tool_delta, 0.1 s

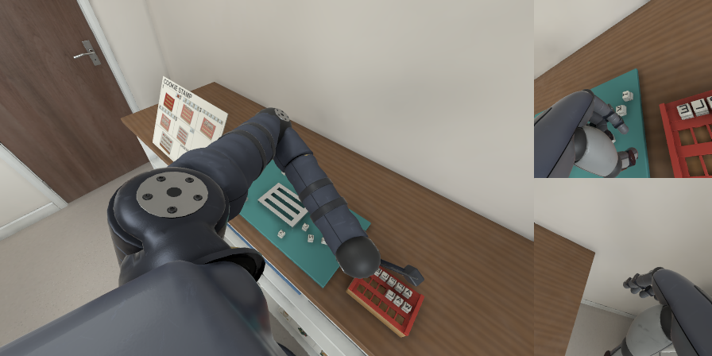R 476 181 -23, 0 100 0, 86 0 52, 96, tips 15 -12 123, 21 106 124, 4 106 125, -13 107 122, -28 104 102. L 217 576 255, 0 100 0, -42 0 -91, 10, tips 15 -29 124, 15 -65 126, 6 -42 73, -10 -39 65, -22 -40 59. Base. Head 59 47. Camera 652, 0 73 68, 100 0 0

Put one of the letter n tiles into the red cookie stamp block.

R500500500500500500500 L448483503500500487499t500501500i500501500m500499501r500499500l500500500 B500500500 E500500
